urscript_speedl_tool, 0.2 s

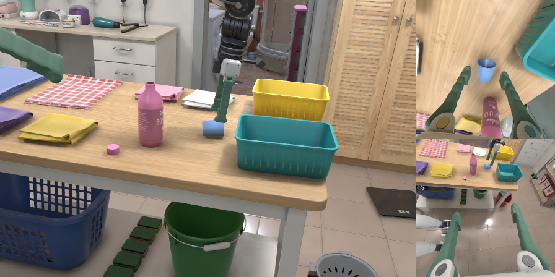R -234 142 457, 33 64 70, 94 -30 -17, 124. L 51 407 1092, -14 99 -2, 12 0 -99, 74. Camera 1302, 2 41 91, 100 -5 0

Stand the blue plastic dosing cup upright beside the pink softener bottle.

speedl(in_tool([0.000, 0.000, 0.000, 0.00, 0.00, 0.00]), a=5) # right
rq_move(0) # right
speedl(in_tool([-0.009, -0.002, 0.098, 0.04, 0.01, -0.01]), a=5) # left
rq_move(102) # left
